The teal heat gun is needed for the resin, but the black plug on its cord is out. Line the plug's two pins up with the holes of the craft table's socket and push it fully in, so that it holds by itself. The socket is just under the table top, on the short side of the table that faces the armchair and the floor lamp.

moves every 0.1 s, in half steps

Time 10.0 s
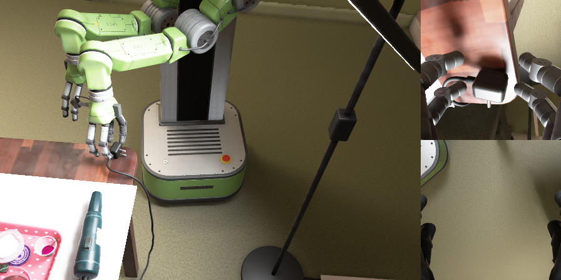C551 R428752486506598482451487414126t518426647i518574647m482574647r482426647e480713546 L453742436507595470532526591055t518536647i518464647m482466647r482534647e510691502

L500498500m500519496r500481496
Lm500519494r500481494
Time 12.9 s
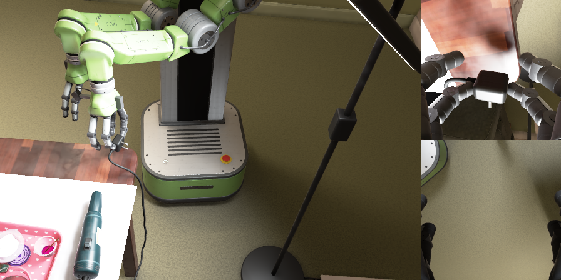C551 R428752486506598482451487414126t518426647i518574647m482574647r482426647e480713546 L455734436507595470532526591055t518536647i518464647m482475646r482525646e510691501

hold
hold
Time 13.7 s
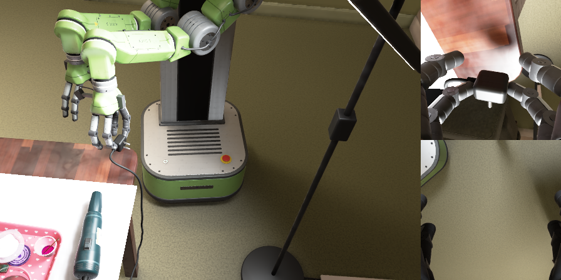C551 R428753486506598482451487414126t518426647i518574647m482574647r482426647e480713546 L457734436508594467536528589055t518536647i518464647m482475646r482525646e512694503

L553486490474536477500
L555490485473540471500
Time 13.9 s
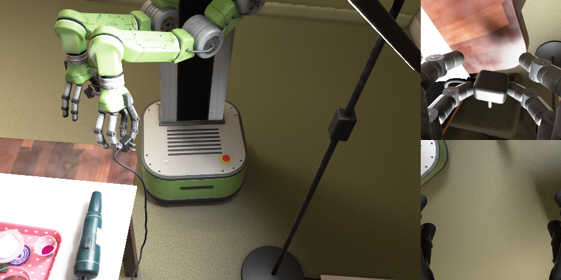C551 R428753486506598482451487414126t518426647i518574647m482574647r482426647e480713546 L462732434509591459548532582055t518536647i518464647m482475646r482525646e515700506

L553496481474538468500
L549500477474538468500
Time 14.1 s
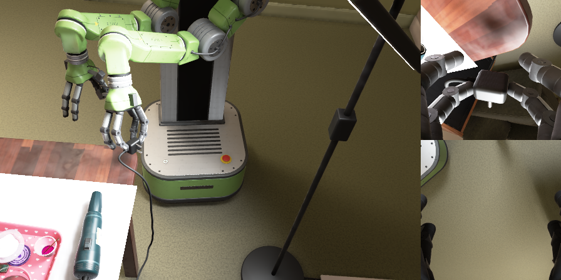C551 R428752486506598482451487414126t518426647i518574647m482574647r482426647e480713546 L469731432512584447565534568055t518536647i518464647m482475646r482525646e519704509

L548502475475538466500
L546504476476538463500
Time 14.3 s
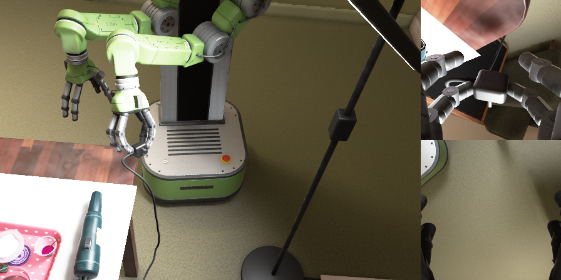C551 R428753486506598482451487414126t518426647i518574647m482574647r482426647e480713546 L473731429514577438577531555055t518536647i518464647m482475646r482525646e523708512

L543508475477536462500
L539512475479536461500
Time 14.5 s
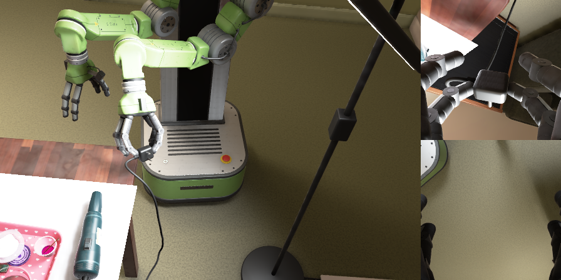C551 R428752486506598482451487414126t518426647i518574647m482574647r482426647e480713546 L478732426515570430588523542055t518536647i518464647m482475646r482525646e526712514

L539512475479536461500
L537514476480534458500
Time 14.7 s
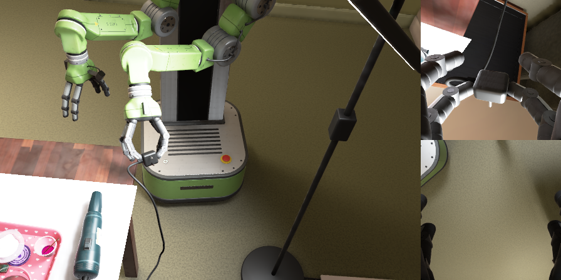C551 R428752486506598482451487414126t518426647i518574647m482574647r482426647e480713546 L482733423515563424595513529055t518536647i518464647m482475646r482525646e530715517

L534516477480534458500
L531518476482534458500
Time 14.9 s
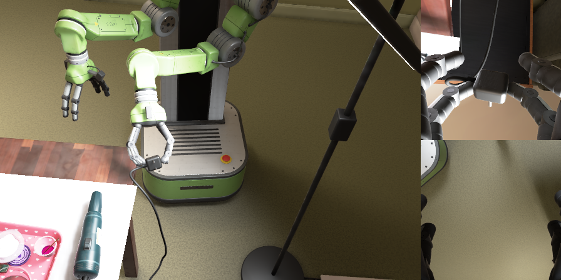C551 R428752486506598482451487414126t518426647i518574647m482574647r482426647e480713546 L485735420514555418599500517055t518536647i518464647m482475646r482525646e534717519

L531520476482532458500
L527520478483532455500
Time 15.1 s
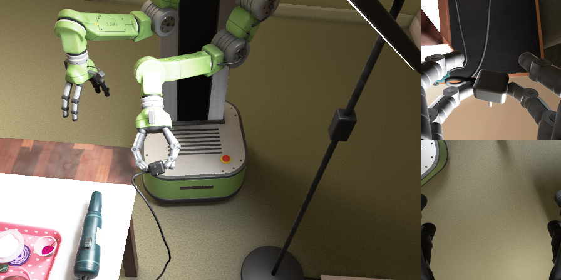C551 R428752486506598482451487414126t518426647i518574647m482574647r482426647e480713546 L488737417512548413599485506055t518536647i518464647m482475646r482525646e538720521

L524522482483532455500
L524522480485530454500
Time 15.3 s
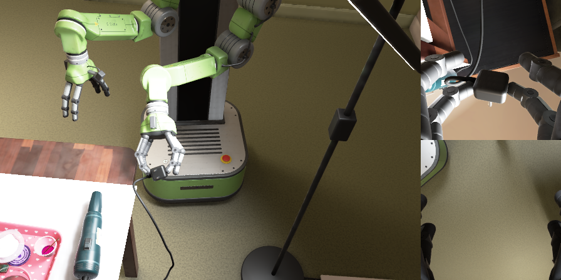C551 R428753486506598482451487414126t518426647i518574647m482574647r482426647e480713546 L490739414510542410595470496055t518536647i518464647m482475646r482525646e541721523

L522524481485530454500
L520524482485530454500
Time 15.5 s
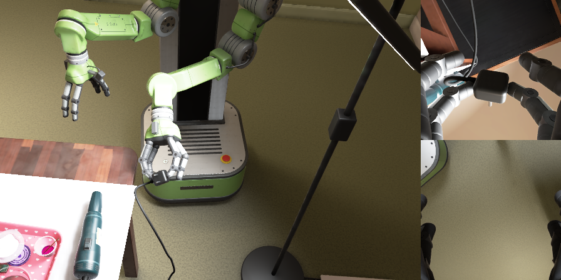C551 R428752486506598482451487414126t518426647i518574647m482574647r482426647e480713546 L492741412508537408590458490055t518536647i518464647m482475646r482525646e544722524

L518528487487528455500
L515526486487528453500
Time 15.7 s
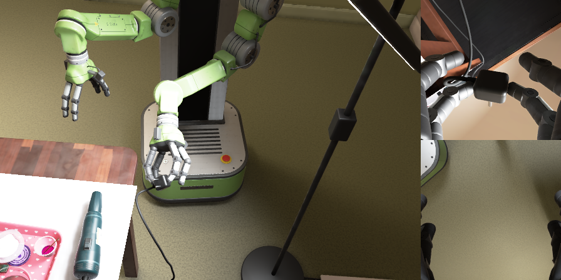C551 R428752486506598482451487414126t518426647i518574647m482574647r482426647e480713546 L494744410502531405578439482055t518536647i518464647m482475646r482525646e546723525

L514528487487528453500
L512530488487528453500
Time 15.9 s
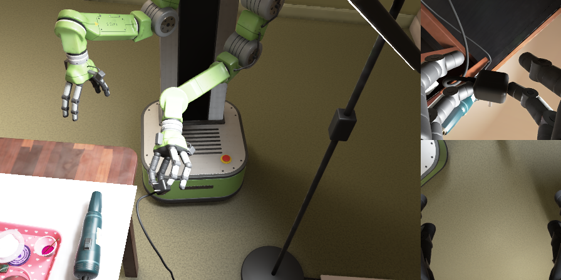C551 R428752486506598482451487414126t518426647i518574647m482574647r482426647e480713546 L495747408498527404564426478055t518536647i518464647m482475645r482525646e548724526

L509530491487528453500
L505530493487528455500
